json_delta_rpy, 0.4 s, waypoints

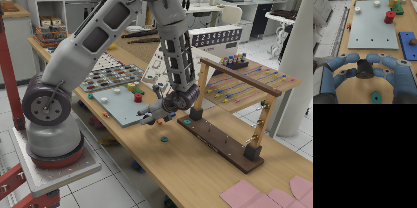R 634 15 75, -8 69 -71, 100 8 -4, 12, tips 19 -17 128, 18 11 126, -18 25 130, -18 -25 130. Base. Camera 119 -678 648, 54 67 -51, 81 -59 8

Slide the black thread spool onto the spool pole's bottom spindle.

{"arm": {"position": {"x": 20.0, "y": -65.2, "z": 9.5}, "rotation": {"roll": -28.4, "pitch": -3.8, "yaw": -6.1}, "thumb": {"thumb_x": 0.0, "thumb_y": -0.1, "thumb_z": 0.0}, "index": {"index_x": 0.0, "index_y": 0.2, "index_z": 0.1}, "middle": {"middle_x": 0.0, "middle_y": -10.0, "middle_z": -3.6}, "ring": {"ring_x": 0.0, "ring_y": 10.1, "ring_z": -3.6}}, "base": {"forward": 0.0, "left": 0.2, "turn_left": 0.0}}
